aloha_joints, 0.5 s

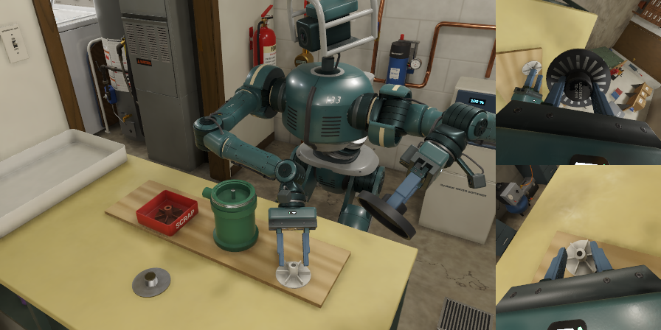R joints 86 1 -91 82 -136 60 64, 556 163 56, 64 39 -66, 51 -86 -1, 44. L joints 129 77 -104 103 -78 58 115, 528 349 265, 73 -34 -60, 66 12 74, 46. Torso joints 249. Base. Camera 1172 463 730, -71 -48 -52, -54 84 -4
[2.245, 1.350, -1.808, 1.792, -1.365, 1.018, 2.011, 0.42, 1.504, 0.012, -1.591, 1.440, -2.372, 1.049, 1.112, 0.40, 0.249, 0.000, 0.000, 0.000]

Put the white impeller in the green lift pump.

[2.246, 1.350, -1.808, 1.793, -1.365, 1.018, 2.011, 0.33, 1.480, 0.008, -1.602, 1.421, -2.391, 1.027, 1.114, 0.04, 0.249, 0.000, 0.000, 0.000]
